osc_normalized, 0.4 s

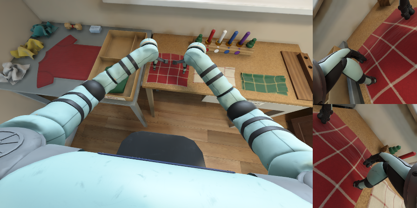R 599 -89 774, -7 -1 -100, 100 -3 -7, 57, tips 13 6 104, 18 75 105, 4 76 105. L 603 85 774, -6 1 -100, -100 0 6, 57, tips 13 -6 104, 18 -74 105, 4 -77 105. Base. Head 7 59. Camera 138 9 1310, 36 6 -93, 12 -99 -2

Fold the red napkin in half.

[-0.060, 0.002, -0.002, 0.000, 0.000, 0.000, -0.09, 0.000, 0.000, 0.000, 0.001, -0.008, -0.001, -0.003, -0.011, 0.003, -0.060, 0.001, 0.003, 0.000, 0.000, 0.000, -0.08, 0.000, 0.000, 0.000, 0.000, 0.012, -0.001, 0.002, 0.017, 0.004, 0.000, 0.000, 0.000, 0.000, 0.000]
